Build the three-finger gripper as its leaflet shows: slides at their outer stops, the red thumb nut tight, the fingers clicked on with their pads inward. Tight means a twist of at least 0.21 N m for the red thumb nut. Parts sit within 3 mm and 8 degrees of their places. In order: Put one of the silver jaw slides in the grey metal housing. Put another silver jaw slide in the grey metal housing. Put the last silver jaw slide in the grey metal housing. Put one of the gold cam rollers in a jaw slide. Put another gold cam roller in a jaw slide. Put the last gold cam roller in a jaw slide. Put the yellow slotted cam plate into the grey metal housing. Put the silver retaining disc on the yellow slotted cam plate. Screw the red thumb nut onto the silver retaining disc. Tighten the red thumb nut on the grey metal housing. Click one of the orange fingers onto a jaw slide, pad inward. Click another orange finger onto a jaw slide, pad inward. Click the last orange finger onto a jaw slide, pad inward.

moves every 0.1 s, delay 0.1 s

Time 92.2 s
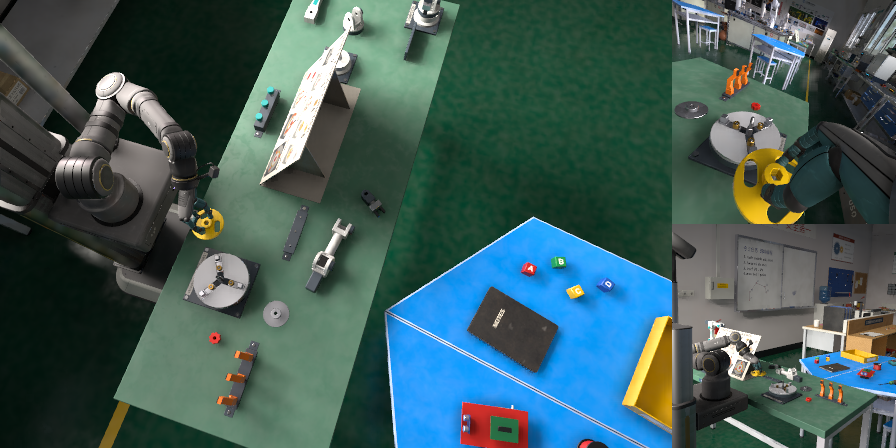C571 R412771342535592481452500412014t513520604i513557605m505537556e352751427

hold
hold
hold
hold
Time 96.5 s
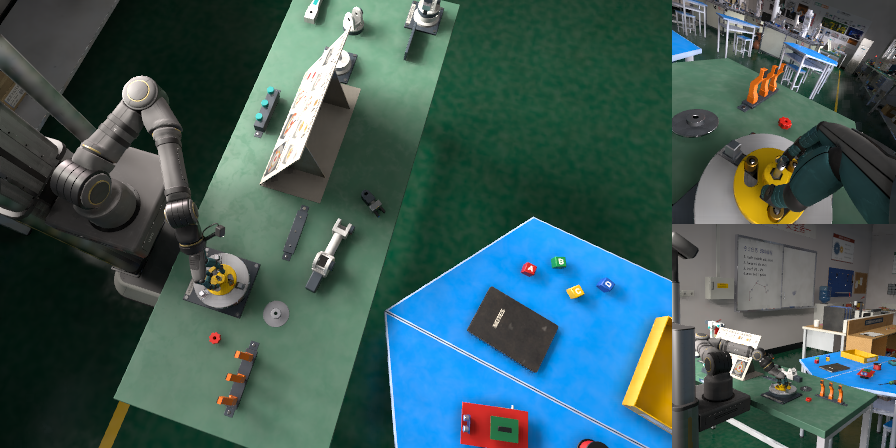C571 R420788309540591490472501404017t513518605i513559606m505537557e380734412

R502486498t500495500i500506500m500499504
R511482493500499501500m500499504
R522480486500498501500m500500503
R538485476500498501500m500500502
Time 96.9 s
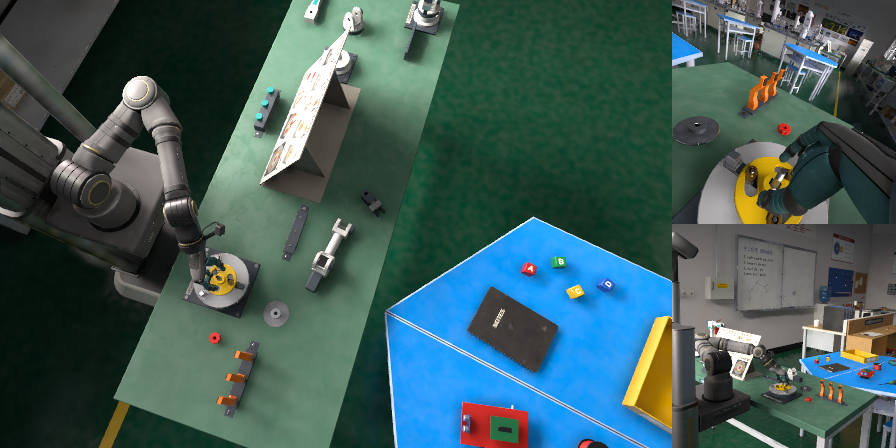C571 R422783308539591490473501404025t512513605i512565606m505536560e380734412

R550494469500498501500e538502466
R556508466500497501500m500500501e541509459
R557519466500497501500e538516458
R553527468500497501500e532519460
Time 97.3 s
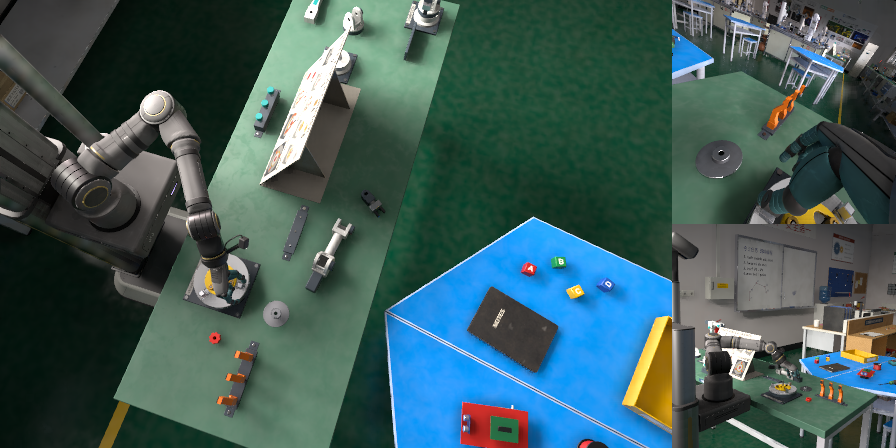C571 R438782298538592491475501403025t512513605i512566606m505536562e392734402

R548529471500497500500
R537526477500497500500
R527521484
R515513491
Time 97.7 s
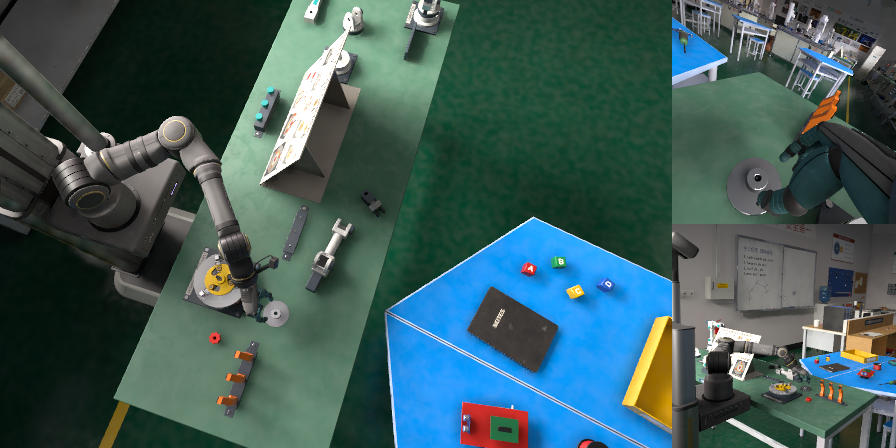C571 R454791288537593492478500402026t512513605i512566606m505536562e402740388

hold
hold
hold
R500509500t500503500i500497500
R500517500t500505500i500494500
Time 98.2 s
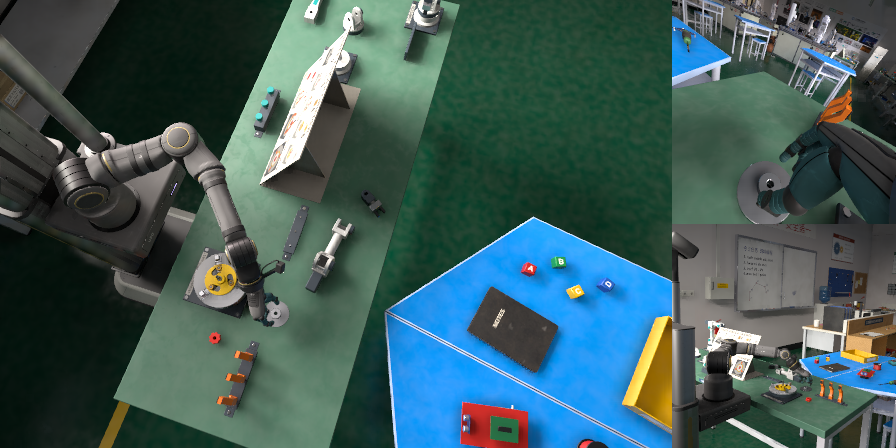C571 R457793287537593492479500402026t512513605i512566606m505536562e404742384

R500519500t500505500
R499513500t500505500i500494500
R499507499t500505500i500494500
Ri500494500
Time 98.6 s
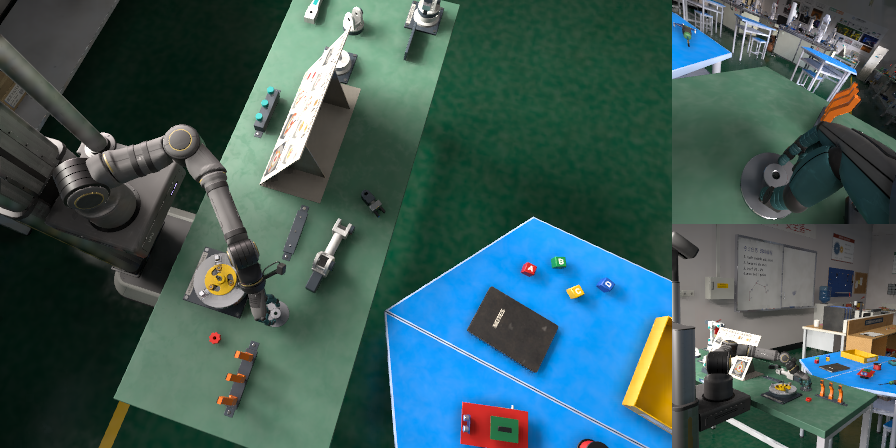C571 R457798287537593492479500402018t513517605i513560606m505536562e404744384

R500502499t500505500i500494500
Rt500506500i500499500
Rt500504499i501495499
Rt500507498i501491497m500500499
R500500500t500510497i501488496m500500497
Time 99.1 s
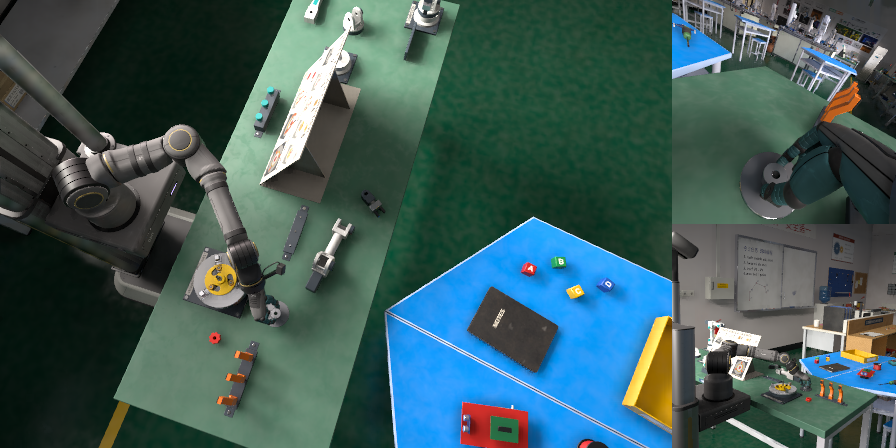C571 R457799287537592492479500402014t513520605i513557606m505536562e404744384

R500496500500498500500
R496490502500492500500m500500497e498490504
R492483503500485500500t500507499i501493499m500500497e497477504
R487478506500480500500t501505499i501495499
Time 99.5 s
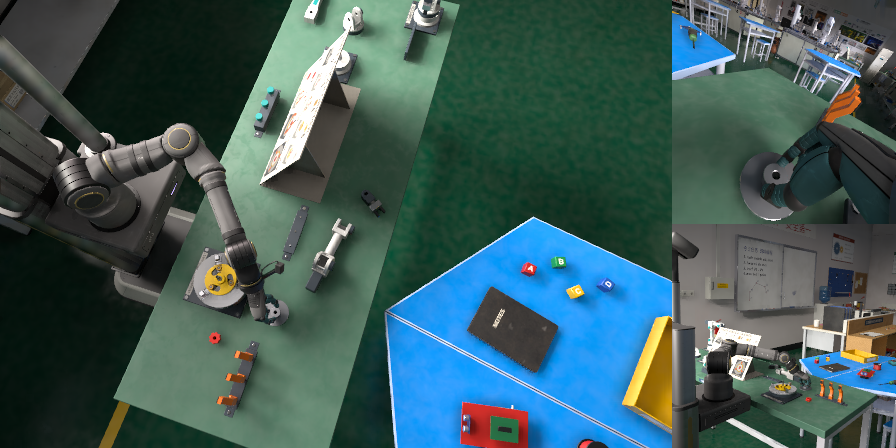C571 R456797287538592494484500401013t513520604i513555605m506537559e404743384

R484474507500478500500t501506499m500500498
R481473509500478500500t501507499i501493499m500500498
R479472509500478500500t500508498i501492498
R478473511500477500500t500509498i501491498m500501498
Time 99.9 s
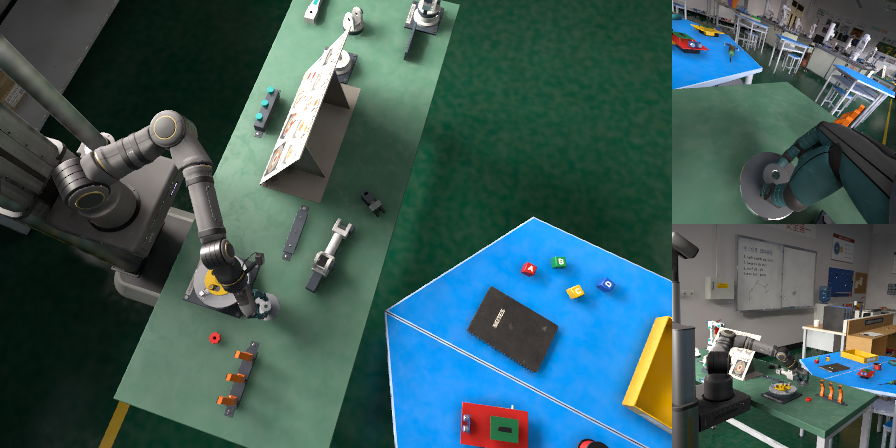C571 R451788291538592504510500400013t513520605i513555606m506537556e401730386

R476474512500477500500t500510498i501490497
R475476513500477500500t501511498m500501498e491480501
R474478513500477501500i502490497
R473480514500477501500
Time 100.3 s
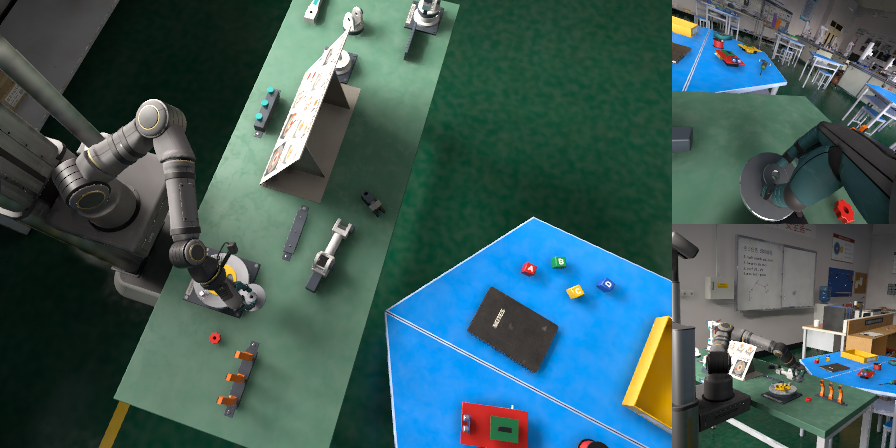C571 R442779295536592514536500407013t513520605i512555605m506538554e398720387

R472483515500477501500m500500499
R471486516501478500500
R470489516501478500500
R471493515501477500500
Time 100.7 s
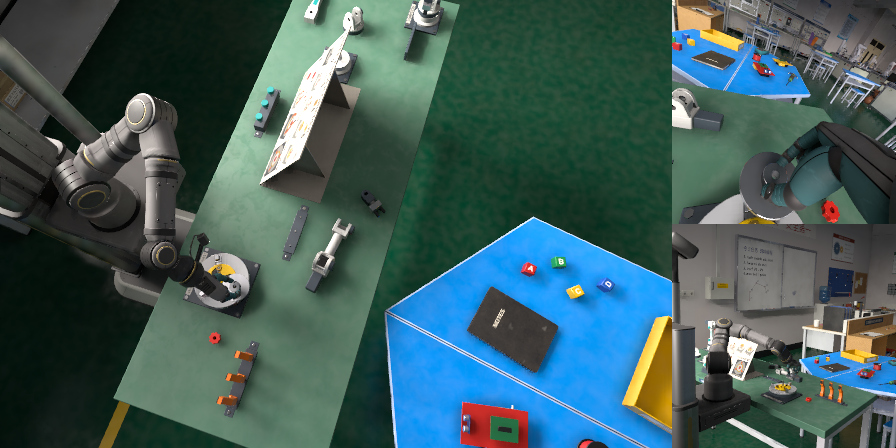C571 R432774301531592522559499420013t513520605i513555605m506538553e395714386

R474498514500477501500e499489486
R479503511500477501500e503493482
R483507509500478501500e505495479
R487509506501480501500e506496477
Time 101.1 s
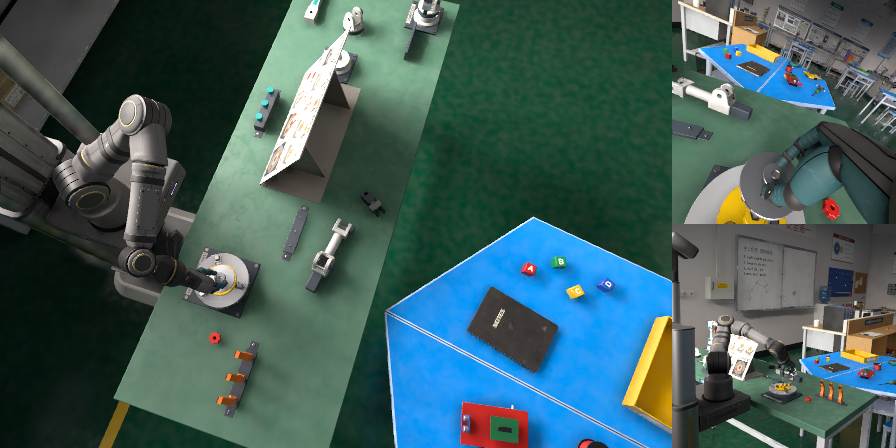C571 R424773306524593529579499439013t513520605i513555605m506538553e394709382

R491508504501483500500e506497480
R495505502501489500500t501509498i500491498
Rt501506499i500494499
Rt501505499i500495499m500499502
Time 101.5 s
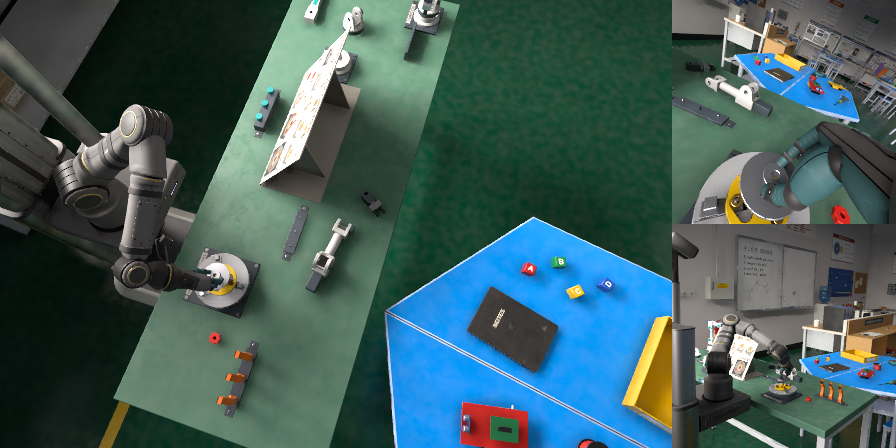C571 R420776308518592534589499454013t513520605i512555606m506538553e395708375

Rm500499503
hold
Rm500500502
R500501499499500500500
R500503499
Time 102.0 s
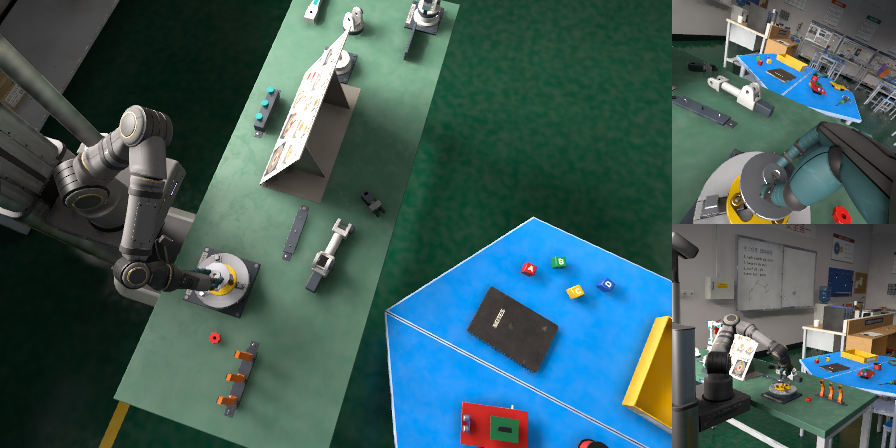C571 R420776308518592534589500455013t513520605i512556606m506537556e396708375

R500506500499500500500
R500509500
R500512499
R500515499
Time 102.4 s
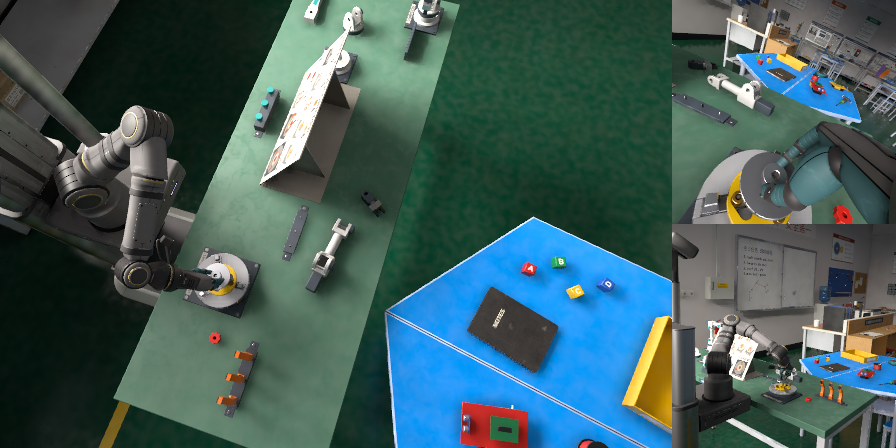C571 R420777308518593533589499455013t513520605i512556606m506537556e396709375

R500516499
R500515500
R500510500
hold
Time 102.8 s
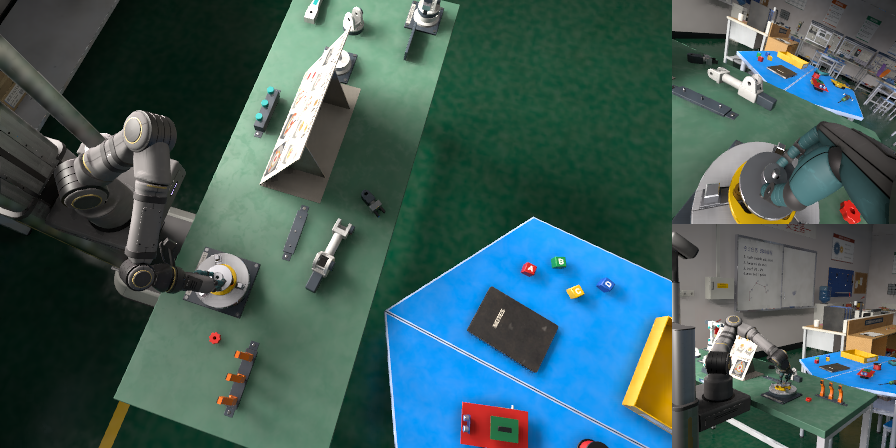C571 R420783308518593533589499455013t513520605i512556606m506537556e397710373

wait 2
R500500499t500504499i501496499m500500501
R500501499t500501500i500499500m500500501
Rt500499500i500501500m500500499
Rt500499500m500500499
R500499500t500498500i500502500
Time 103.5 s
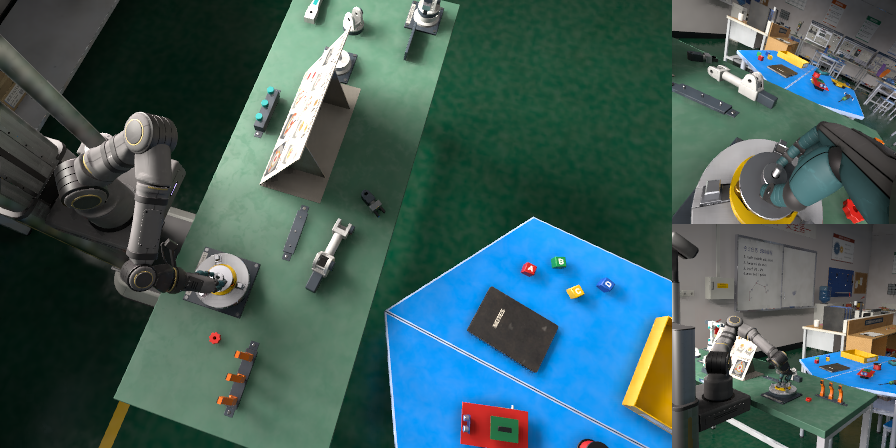C571 R420784308518593533589499455015t514519605i513556606m506537556e398710372

R500496500t500497500i500503500
R500491500t500494500i500508500m500500501
R500488498499499500500t499492500i500510500m500500504
R500490490496494502500t499495500i500507500m500500505
R500494479493488503500m499500505e508507482
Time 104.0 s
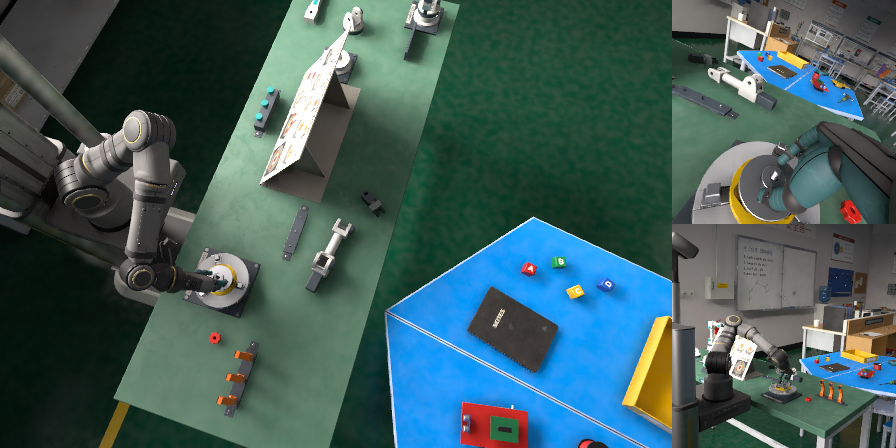C571 R420782308518593533589499455023t513514605i512563606m506537557e397709373

R499499467491483504500e513512468
R498501458490481504500t500501500e514515458
R498504453490481503500m500500501e511515453
R497506451489481502500e508516452
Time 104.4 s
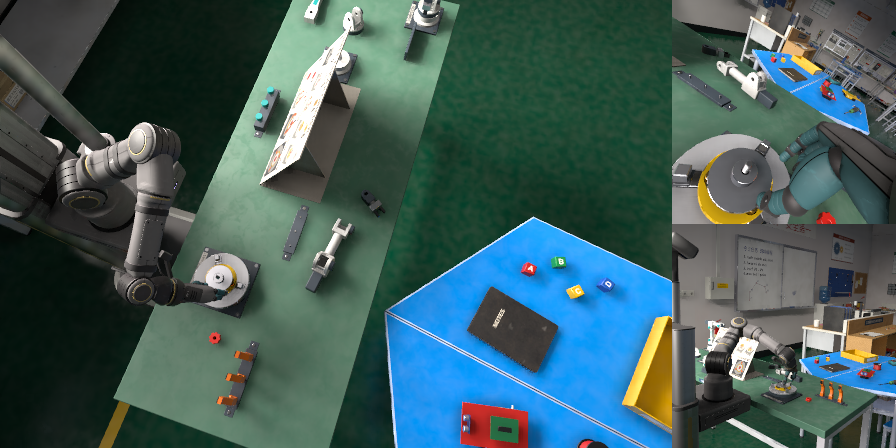C571 R420781298509596526596499471027t513511605i512567606m505537562e400712364

R497512452489482501500e505518453
R497517454489482501500e503520455
R498521460489482501500e501520461
R498522468489482500500e500519469
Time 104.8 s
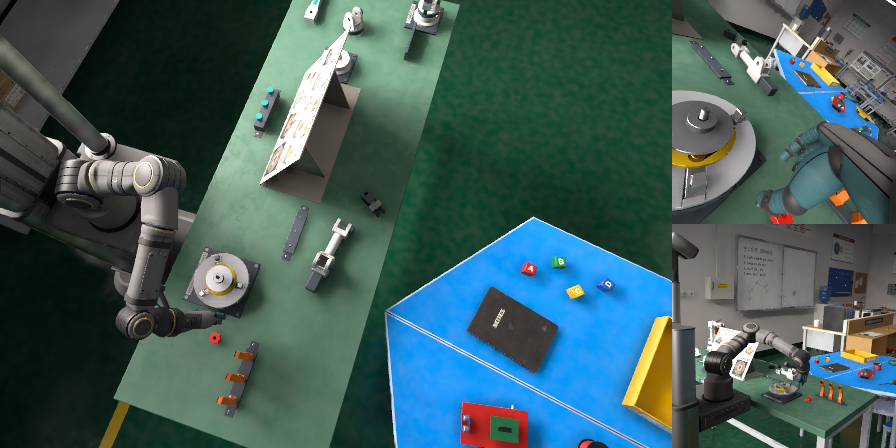C571 R418784281502599515600499493026t513512605i512567606m505537562e402719348

R498520478490484499500e500517478
R499516485491486499500
R499509491
R500504496497496500500
